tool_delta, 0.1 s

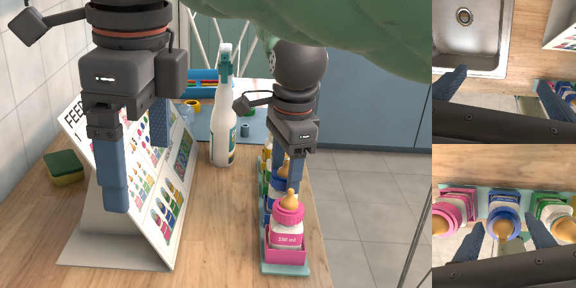R 131 417 657, 0 100 0, -23 0 97, 64. L -69 223 369, 0 100 0, 20 0 98, 110. Base. Camera 1430, 1 48 88, 100 -2 0

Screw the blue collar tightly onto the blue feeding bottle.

R499500499500500477476 L500500500 B500500500
